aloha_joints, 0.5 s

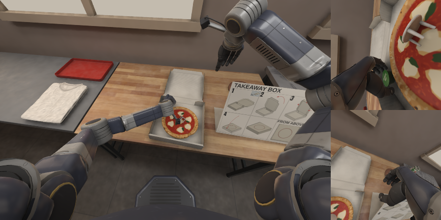R joints 41 97 -69 87 59 -100 69, 574 -240 344, 0 0 -100, 86 -51 0, 36, tips 15 22 124, 21 72 126, 4 72 125, -13 73 121, -28 75 109. L joints 9 51 -83 70 5 -60 22, 595 -1 23, 38 42 -82, -74 67 0, 58, tips 15 -10 124, 21 -83 125, 4 -84 126, -13 -84 122, -28 -86 110. Torso joints 596. Base. Head 0 54. Camera 108 -1 648, 59 0 -81, 0 -100 0
[0.161, 0.891, -1.444, 1.230, 0.082, -1.050, 0.392, 0.61, 0.015, -0.010, 0.124, 0.021, -0.083, 0.125, 0.004, -0.084, 0.126, -0.013, -0.084, 0.122, -0.028, -0.086, 0.110, 0.712, 1.694, -1.205, 1.520, 1.033, -1.753, 1.209, 0.37, 0.015, 0.022, 0.124, 0.021, 0.072, 0.126, 0.004, 0.072, 0.125, -0.013, 0.073, 0.121, -0.028, 0.075, 0.109, 0.596, 0.000, 0.000, 0.000, 0.001, 0.941]

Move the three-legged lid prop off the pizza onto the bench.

[0.175, 0.946, -1.393, 1.325, 0.162, -1.148, 0.324, 0.62, 0.015, -0.010, 0.124, 0.021, -0.084, 0.125, 0.004, -0.084, 0.126, -0.013, -0.084, 0.122, -0.028, -0.086, 0.109, 0.712, 1.694, -1.205, 1.520, 1.033, -1.753, 1.209, 0.37, 0.015, 0.021, 0.124, 0.021, 0.072, 0.125, 0.004, 0.073, 0.125, -0.013, 0.073, 0.121, -0.028, 0.075, 0.109, 0.596, 0.000, 0.000, 0.000, 0.002, 0.941]
